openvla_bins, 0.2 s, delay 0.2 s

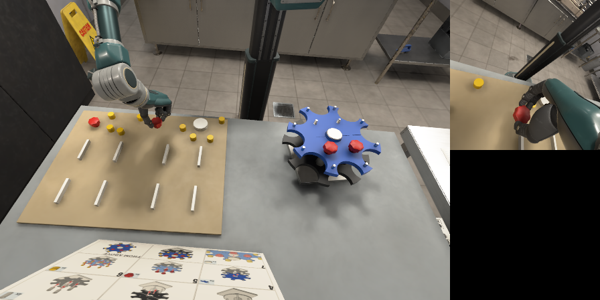R -219 -94 704, -8 65 75, 47 -64 61, 27, tips 15 25 124, 23 67 125, 6 68 125, -9 40 58, -21 40 53. Base. Camera 611, 4 -59 -81

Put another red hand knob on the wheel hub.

174 124 117 129 115 110 33 128 128 128 128 128 128 128 128 128 128 129 127 128 128 128 128 128 128
